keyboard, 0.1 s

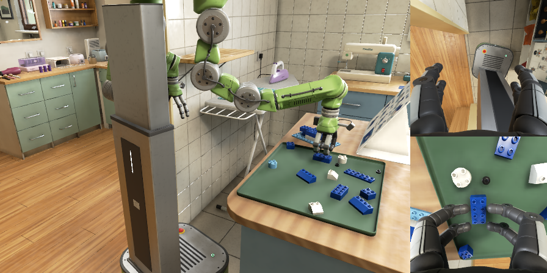R 453 510 1077, 0 100 0, -59 0 -81, 27, tips 19 -22 130, 18 22 130, -18 22 130, -18 -21 130. L -163 471 1478, 0 100 0, 80 0 -59, 126, tips 18 74 147, 18 -74 147, -18 -74 147, -18 74 147. Base. Camera 549, 0 38 93, 100 1 0

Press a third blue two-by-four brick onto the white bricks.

R> f4
